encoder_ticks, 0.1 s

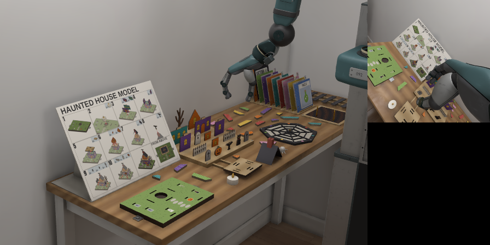R joints 78 31 142 -30 0, 161 -389 1097, 0 0 -100, 21 -98 0, 49, tips 14 15 124, 21 79 125, 4 79 125. Torso joints 898. Base. Camera 1603 437 1620, -76 -54 -35, -59 81 3
2932,2404,3662,1702,2049,49,14,15,124,21,79,125,4,79,125,898,0,0,2048

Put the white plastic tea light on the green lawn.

2932,2397,3664,1707,2049,50,15,15,124,21,79,125,4,80,125,874,0,0,2048
